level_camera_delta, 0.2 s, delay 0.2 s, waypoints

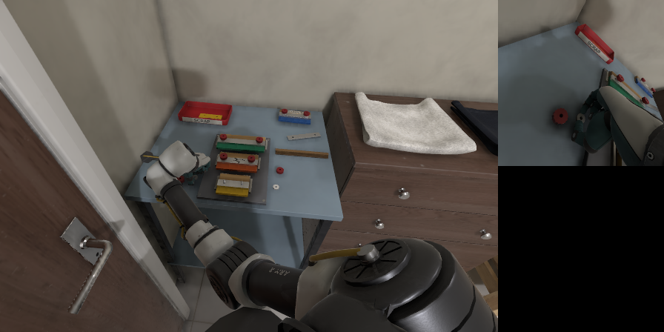R -173 613 537, 0 100 0, 11 0 99, 6, tips 18 31 107, 18 61 108, 6 43 67, -10 40 60, -21 39 54. Base. Head -39 44. Camera 611, 1 72 70, 100 -2 0

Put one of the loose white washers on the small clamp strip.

R500497499500500500494t500504497i501493496m500500497r500501497l500501498 B500500500 E505502
